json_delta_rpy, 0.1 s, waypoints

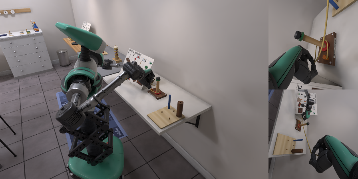R 440 -299 355, 57 3 -82, 10 99 11, 0, tips 17 40 107, 19 53 109, 7 45 63, -10 43 56, -22 42 51. L 513 222 86, 24 28 -93, -91 41 -11, 0, tips 18 -39 106, 19 -51 108, 7 -45 63, -10 -43 56, -22 -42 51. Base. Camera 299 -1115 840, 5 85 -52, 100 -8 -4

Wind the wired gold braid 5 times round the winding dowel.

{"right": {"position": {"x": -14.0, "y": -26.0, "z": -31.8}, "rotation": {"roll": 0.2, "pitch": 2.5, "yaw": 0.5}, "thumb": {"thumb_x": 1.1, "thumb_y": 11.8, "thumb_z": -7.9}, "index": {"index_x": 2.6, "index_y": -11.4, "index_z": -8.0}, "ring": {"ring_x": 0.0, "ring_y": -0.3, "ring_z": -0.1}, "little": {"little_x": 1.0, "little_y": -1.6, "little_z": 1.7}}, "left": {"position": {"x": -10.4, "y": -17.8, "z": -16.2}, "rotation": {"roll": -0.6, "pitch": -3.6, "yaw": -0.5}, "thumb": {"thumb_x": 0.7, "thumb_y": -8.4, "thumb_z": -4.9}, "index": {"index_x": 1.9, "index_y": 7.8, "index_z": -5.0}, "middle": {"middle_x": 0.0, "middle_y": 0.0, "middle_z": -0.1}, "ring": {"ring_x": -0.1, "ring_y": -0.2, "ring_z": -0.1}, "little": {"little_x": 0.4, "little_y": 0.0, "little_z": 0.0}}, "base": {"forward": -0.3, "left": -0.1, "turn_left": 0.0}}
